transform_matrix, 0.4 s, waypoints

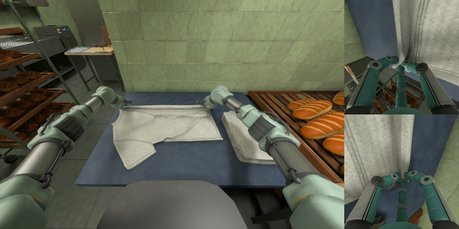R 777 -253 32, 58 1 -82, 72 -47 51, 3, tips 0 -9 147, 11 7 146, -5 6 148. L 777 357 31, 57 0 -82, -72 -47 -51, 1, tips 0 4 147, 13 -8 147, -4 -5 149. Base. Head 0 42. Camera 111 0 562, 74 0 -67, 0 -100 0
right matrix: 0.380 0.724 0.576 0.777 0.884 -0.468 0.006 -0.253 0.274 0.507 -0.817 0.032; gripper: 0.003; thumb: 0.000 -0.009 0.147; index: 0.011 0.007 0.146; middle: -0.005 0.006 0.148
left matrix: 0.390 -0.720 0.574 0.777 -0.880 -0.475 0.003 0.357 0.270 -0.506 -0.819 0.031; gripper: 0.001; thumb: 0.000 0.004 0.147; index: 0.013 -0.008 0.147; middle: -0.004 -0.005 0.149
base: 0.000 0.000 0.000
head: 0.000 0.735

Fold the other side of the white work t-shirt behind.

right matrix: 0.380 0.723 0.577 0.777 0.884 -0.468 0.005 -0.253 0.273 0.508 -0.817 0.033; gripper: 0.009; thumb: 0.000 0.008 0.137; index: -0.009 -0.005 0.133; middle: 0.017 -0.009 0.131
left matrix: 0.390 -0.720 0.574 0.775 -0.880 -0.475 0.003 0.356 0.270 -0.506 -0.819 0.032; gripper: 0.017; thumb: 0.000 -0.015 0.136; index: -0.008 0.005 0.133; middle: 0.021 0.012 0.129
